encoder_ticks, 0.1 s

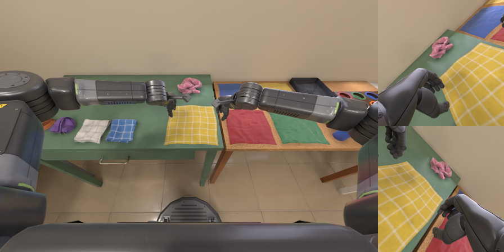R joints 84 47 -95 109 50 -60 60, 505 -157 940, 0 0 -100, 97 22 -1, 33, tips 15 23 124, 21 71 126, 4 72 125, -13 72 122, -28 74 109. L joints 93 31 -106 101 51 -62 78, 526 82 941, 0 0 -100, -99 11 0, 33, tips 15 -23 124, 21 -71 125, 4 -72 125, -13 -72 122, -28 -74 109. Torso joints 334. Base. Head 0 52. Camera 75 -1 1417, 60 0 -80, 0 -100 0
3000,2585,964,3287,2617,1364,2736,33,15,23,124,21,71,126,4,72,125,-13,72,122,-28,74,109,3101,2403,840,3202,2623,1339,2940,33,15,-23,124,21,-71,125,4,-72,125,-13,-72,122,-28,-74,109,334,0,0,2048,2047,2639

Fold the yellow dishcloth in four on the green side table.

2975,2536,964,3265,2565,1331,2817,34,15,23,124,21,71,125,4,72,125,-13,72,122,-28,74,109,3077,2413,832,3206,2591,1351,2952,34,15,-23,124,21,-71,125,4,-72,125,-13,-72,121,-27,-74,109,334,0,0,2048,2047,2639
